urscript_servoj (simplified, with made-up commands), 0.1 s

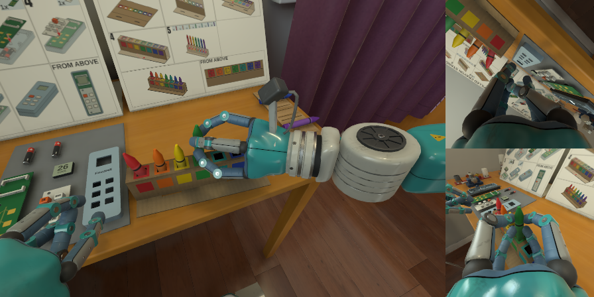R joints 13 46 -63 117 -53 -17 -137, 360 -71 101, 63 76 -19, 45 -55 -70, 19, tips 0 -17 122, 15 0 122, 0 15 123, -16 0 123. L joints 15 36 -79 132 -34 -81 74, 303 108 74, 81 -20 -56, -54 13 -83, 0, tips 0 -22 111, 18 0 130, 0 -25 130, -17 0 131. Torso joints 502. Base. Head -20 47. Camera 151 -27 315, 64 -23 -73, -34 -94 0
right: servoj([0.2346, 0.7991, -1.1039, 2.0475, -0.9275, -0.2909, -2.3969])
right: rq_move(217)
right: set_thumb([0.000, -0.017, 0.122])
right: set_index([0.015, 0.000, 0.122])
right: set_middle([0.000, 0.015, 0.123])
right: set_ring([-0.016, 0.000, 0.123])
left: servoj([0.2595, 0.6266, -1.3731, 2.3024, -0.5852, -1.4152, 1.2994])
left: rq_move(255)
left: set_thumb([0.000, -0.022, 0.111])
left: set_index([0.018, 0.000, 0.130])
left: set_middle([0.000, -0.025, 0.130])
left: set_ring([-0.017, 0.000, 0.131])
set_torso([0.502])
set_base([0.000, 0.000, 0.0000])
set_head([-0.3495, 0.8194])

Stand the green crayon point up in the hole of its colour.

right: servoj([0.2113, 0.7803, -1.0834, 2.0206, -0.9608, -0.2626, -2.3828])
right: rq_move(246)
right: set_thumb([0.000, -0.015, 0.121])
right: set_index([0.011, 0.001, 0.120])
right: set_middle([0.000, 0.012, 0.122])
right: set_ring([-0.012, 0.001, 0.121])
left: set_thumb([0.000, -0.024, 0.109])
left: set_index([0.018, 0.000, 0.131])
left: set_middle([0.000, -0.021, 0.130])
